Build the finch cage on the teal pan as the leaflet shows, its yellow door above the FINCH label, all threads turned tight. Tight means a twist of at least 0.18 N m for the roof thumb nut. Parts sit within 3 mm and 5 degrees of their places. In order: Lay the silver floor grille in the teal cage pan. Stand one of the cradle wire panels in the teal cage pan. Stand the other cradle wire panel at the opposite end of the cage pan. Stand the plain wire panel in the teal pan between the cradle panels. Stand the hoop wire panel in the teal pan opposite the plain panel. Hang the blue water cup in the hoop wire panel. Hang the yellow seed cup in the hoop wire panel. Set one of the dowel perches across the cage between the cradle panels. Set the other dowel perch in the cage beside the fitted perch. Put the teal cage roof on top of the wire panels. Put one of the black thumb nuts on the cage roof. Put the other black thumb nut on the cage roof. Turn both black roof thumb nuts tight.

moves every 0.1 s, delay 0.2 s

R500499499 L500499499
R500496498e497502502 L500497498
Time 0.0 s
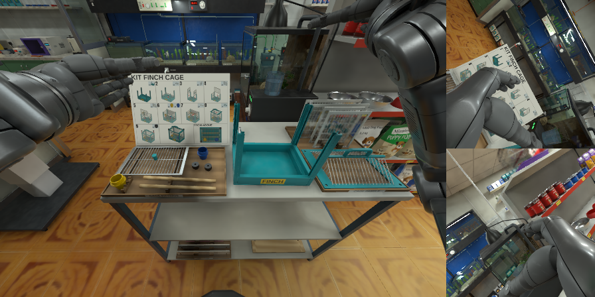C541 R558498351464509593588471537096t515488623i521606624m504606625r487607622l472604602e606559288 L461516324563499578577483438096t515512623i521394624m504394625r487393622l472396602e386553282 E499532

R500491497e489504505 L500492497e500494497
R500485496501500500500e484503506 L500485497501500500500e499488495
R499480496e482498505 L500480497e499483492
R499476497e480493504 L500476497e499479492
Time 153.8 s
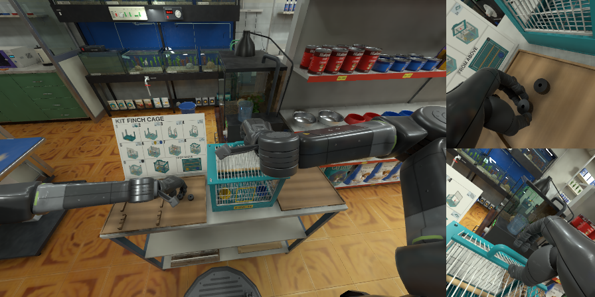C544 R519581344499589546494454589029t515525625i523569626m507569625r490539563l478540558e600547306 L452650333500600500458500409018t515470624i524436625m507437626r490459561l479460556e378566279 E495543

Rr500501501 Lt501490497r500499497l500500498
R501498499r500501501 L501497499
R501491499 L501489499r500499498l500499498
R503483499t500498500i500502500m500502500 L501480499
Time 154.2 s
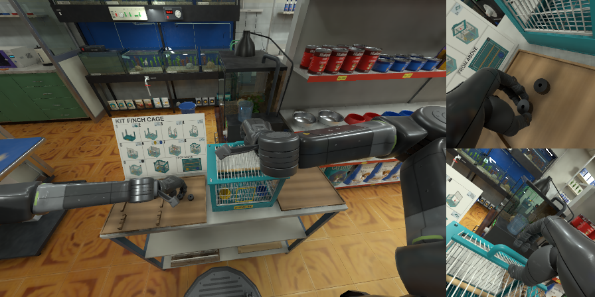C544 R519581344499589546494454589029t515525625i523569626m507569625r490540565l479539560e600547305 L452650333500600500458500409018t515470624i524436625m507437626r490459558l479460553e378566279 E495543

R509478500i500503500m500503500 L501471501
R518478503500499501500t500498500 L502465504r500499499l500499499
R532486506500498501500 L503460510e500473503
R544495508501497500500 L505456515
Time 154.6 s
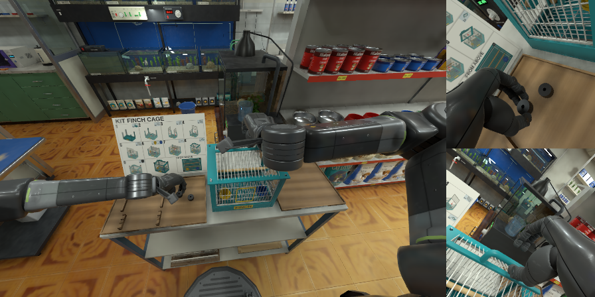C544 R521574344499589546493454589032t515523625i523571626m507571625r490540566l479539560e605544302 L452641334500600500458500409018t515470624i524436625m507437626r490458557l478459552e377561278 E495543

R550501508501496500500 L507453520
R551503507500496501500 L508453523
R552503505500496501500 L508452525
R551503504500496500500 L507452525e511474509
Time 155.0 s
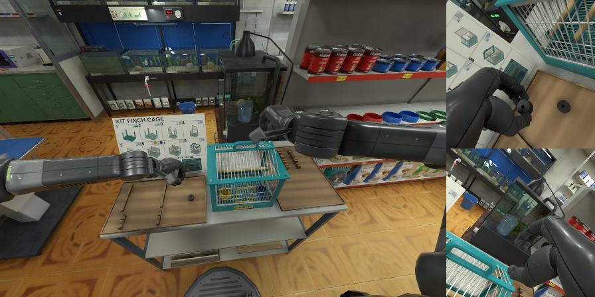C544 R539573348496589546489454588034t515523625i523571626m507571625r490540566l479539560e623549282 L454623341500600500458500409018t515470624i524436625m507437626r490458556l478458551e379550281 E495543

R550503504500496500500 L506452524e513474509
R549503505500497501500 L507452524e514476509
R550503507500497501500 L512454523e517480512
R550504507500496500500 L519459522e521482515
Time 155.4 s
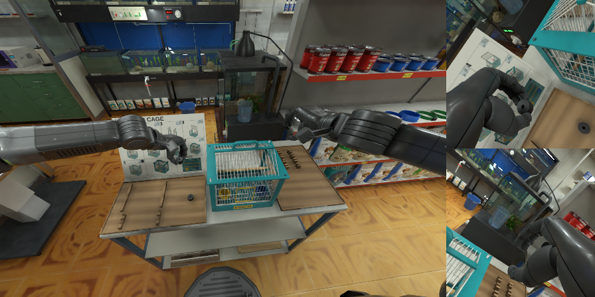C544 R561574350493589546485454587034t515523625i523571626m507572625r490540566l479539560e633553259 L457603352500600500458500409018t515470624i524436625m507437626r490458556l478458551e384538285 E495543

R550504508501496500500 L532469518e528484520
R549503507501496500500 L543481513e535488524
R544502506500497500500 L550491509e539491525
R537502505500497500500 L552497506e540494523
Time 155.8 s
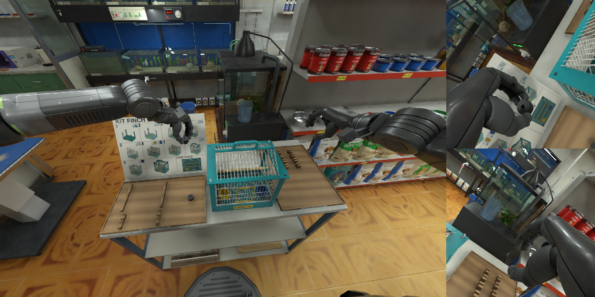C544 R582576353490588546481453586034t515523625i523571626m507572625r490540566l479539560e636555244 L468588361500600500458500409018t515470624i524436625m507437626r490458556l478458551e396532293 E495543

R527501504 L552500504e541496521
R517500502500499500500 L552501503e543498519
R507499500 L552499504e546498517
L552499504e548500515
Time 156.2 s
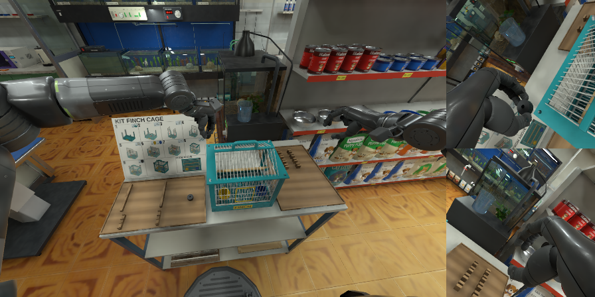C544 R596577355488588545478453586034t515523625i523571626m507572625r490540566l479539560e635555240 L490587363500600499458499409018t515470624i524436625m507437626r490458556l478458551e413530302 E495543

R499499499 L552499504e549502512
L552499503e550503509
L553499503
L552499503e551517506
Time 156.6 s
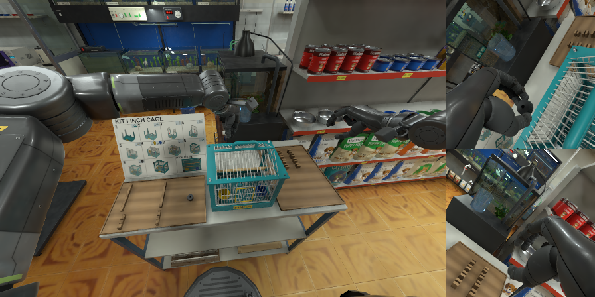C544 R598578356488588545478453586034t515523625i523571626m507572625r490540566l479539560e635555240 L516587365500600499458499409018t515470624i524436625m507437626r490458556l478458551e434531307 E495543

L552500503e552527504
L550500504e554532500
R498498499 L541504503
L531508501
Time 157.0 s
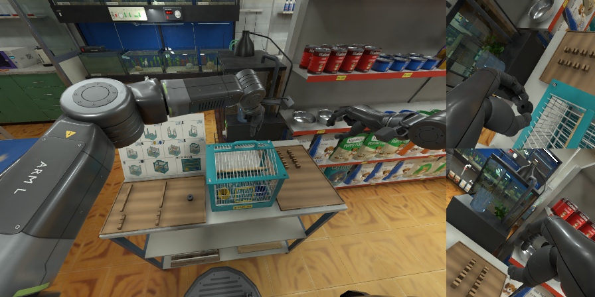C544 R598578356488588545478453586034t515523625i523571626m507572625r490540566l479539560e635555240 L535587367500600499458499409018t515470624i524436625m507437626r490458556l478458551e456540309 E495543

L517510501
L506512500
L499508499
L498502499
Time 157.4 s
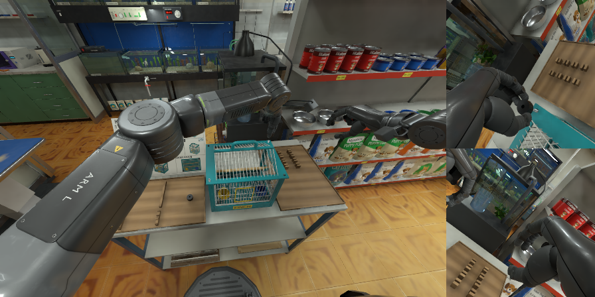C544 R597577356488588545478453586034t515523625i523571626m507572625r490540566l479539560e634555241 L547592368500600499458499409018t515470624i524436625m507437626r490458556l478458551e466545307 E495543

hold
hold
hold
Lt502490497m499507497r499499499
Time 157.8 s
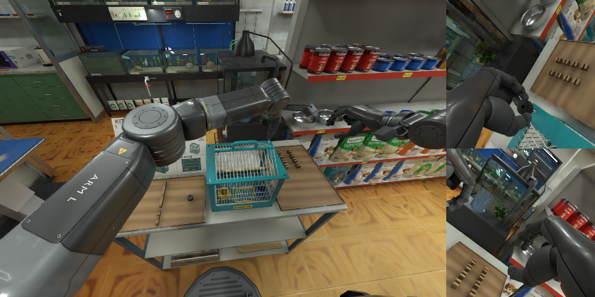C544 R597577356488588545478453586034t515523625i523571626m507572625r490540566l479539560e635555240 L547593368500600500458500409018t515470624i524436625m507437626r490458556l478458551e467546307 E495543

R498499498 L498499498
R497499498 L497499498
hold
hold
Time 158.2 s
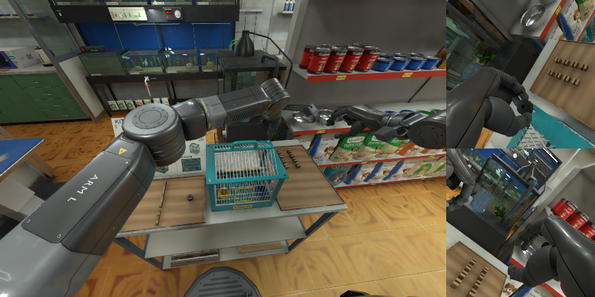C544 R597578355488588545478453586034t515523625i523571626m507572625r490540566l479539560e635555240 L547593368500600500458500409018t516470624i524436625m506438625r490457556l478458551e466546307 E495543

hold
L499501499500501499500
L498504499499501498500
L497505499
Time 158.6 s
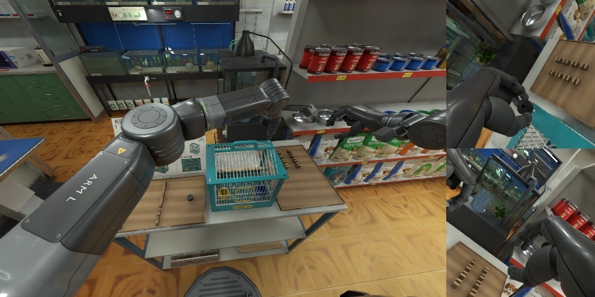C544 R597578355488588545478453586034t515523625i523571626m507572625r490540566l479539560e635555240 L547593368500600500457500410018t516470624i524436625m506438625r490457556l478458551e466546307 E495543

L498504498t500490498i499506498m500505498
L499504498
L499504499500501500500
L499501499501508500500
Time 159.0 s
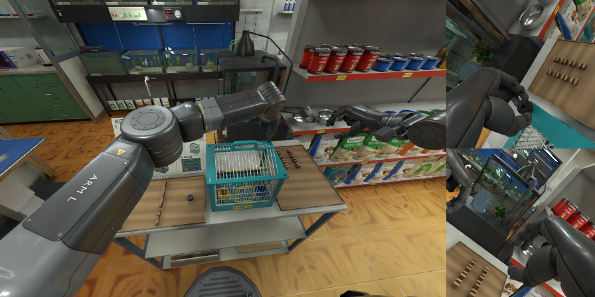C544 R597578356488588545478453586034t515523625i523571626m507572625r490540566l479539560e635555240 L547596368501600499457499410018t515470624i524437625m506438625r490457556l478458551e465547308 E495543

L499499499501515500500
L498500499500518500500
L499499499500519500500
L499499499500519500500
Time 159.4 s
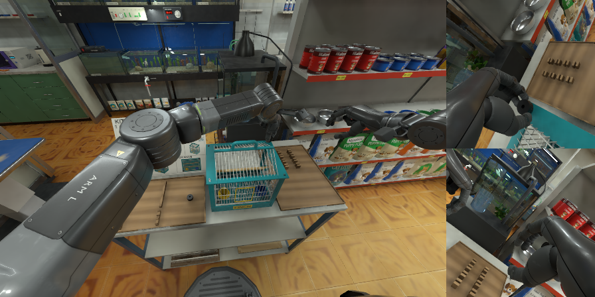C544 R597578356488588545478453586034t515523625i523571626m507572625r490540566l479539560e635555240 L547596368501600499439500421018t516470624i524436625m506438625r490457556l478458551e463550309 E495543

L499499499500519499500
L499499499500519499500
L499499499500519500500
L499500499500520500500
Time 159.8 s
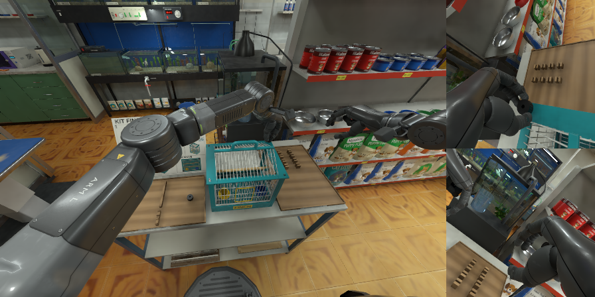C544 R597578356488588545478453586034t515523625i523571626m507572625r490540566l479539560e635555240 L547596368501600499422500438018t516470624i524436625m506438625r490457556l478458551e463553309 E495543

L498500498500518500500e514499497
L498499498500512500500
Lt499493498i499504499m500503499
Lt500498500i500502500m500501500
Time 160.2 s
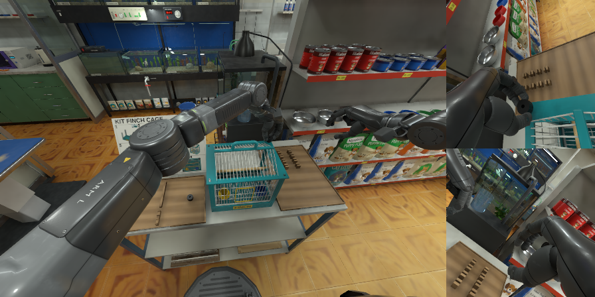C544 R597578356488588545478453586034t515523625i523571626m507572625r490540566l479539560e635555240 L547597368501600498409500459018t516470624i524436625m506438625r490457556l478458551e467554307 E495543

Lt500501500i500499500m500499500
Lt500502500i500499500
Lt500502500i500498500m500499500
Lt500503500i500498500m500498500
hold
Lm500498500
